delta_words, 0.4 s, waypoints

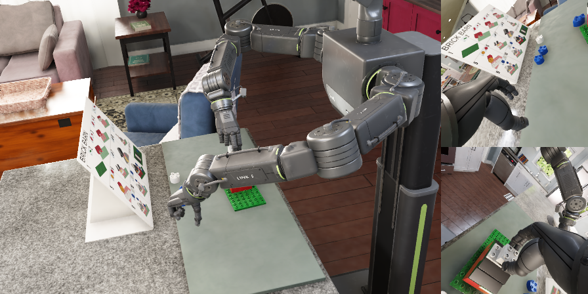R -24 706 1215, 1 100 0, 24 0 -97, 27, tips 13 15 105, 19 55 106, 5 55 105, -8 36 47, -18 35 43. L -154 762 969, 0 100 0, 81 0 -59, 45, tips 13 -11 105, 20 -68 105, 5 -68 105, -9 -34 55, -18 -33 50. Base. Camera 853, -5 50 87, 100 9 0

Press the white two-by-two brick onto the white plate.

R down 1 away 2 cw 1 close 15t501516497i499492498m500493498r500499500l500500500 L right 0 open 1t500500500i500499500m500500500r500500500l501500500 B500500500
